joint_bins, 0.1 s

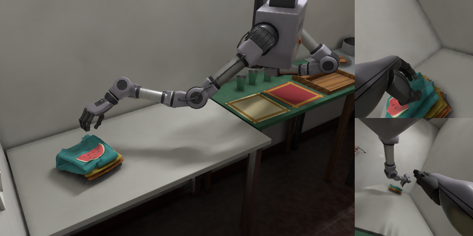R joints -58 -2 137 -89 60 89, 167 -25 966, 30 70 -65, 47 49 74, 29, tips 55 104 74, 30 143 97, 5 154 102, -20 144 98, -44 122 85. L joints 37 31 58 -15 -58 50, 616 671 943, 17 27 -95, -52 -79 -32, 31, tips 15 -25 123, 22 -69 124, 5 -74 125, -13 -74 121, -34 -75 109. Torso joints 428. Base. Camera -251 1569 1703, 38 -76 -52, -90 -44 -2

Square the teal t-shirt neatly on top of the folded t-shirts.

128 128 128 128 128 128 77 128 128 128 128 128 128 128 128 128 128 128 128 128 128 128 129 127 126 125 128 132 97 128 131 129 128 126 128 128 128 128 128 128 128 128 128 128 128 128 128 128
